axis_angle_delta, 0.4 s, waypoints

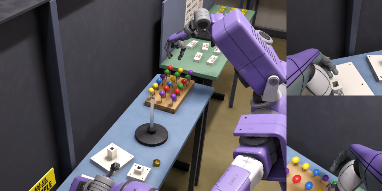R 560 -329 217, 0 0 -100, 100 0 0, 28, tips 15 25 124, 24 68 125, 6 68 125, -10 40 66. L 543 411 68, 3 -50 -87, -100 -7 0, 37, tips 15 -22 124, 24 -73 125, 6 -74 125, -10 -40 66. Camera 50 1063 980, 36 -75 -55, -90 -44 2

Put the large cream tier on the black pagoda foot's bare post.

right position: 0.0 0.0 0.0; gripper: 2.9; thumb: 0.0 0.0 0.0; index: 0.0 0.0 0.0; middle: 0.0 0.0 0.0; ring: 0.0 0.0 0.0
left position: 0.0 0.0 -1.6; rotation: 0.98 -0.14 0.12 0.1; gripper: 2.2; thumb: 0.0 -0.6 -0.1; index: 0.0 0.4 -0.1; middle: 0.1 0.3 -0.1; ring: 0.0 0.0 -0.1
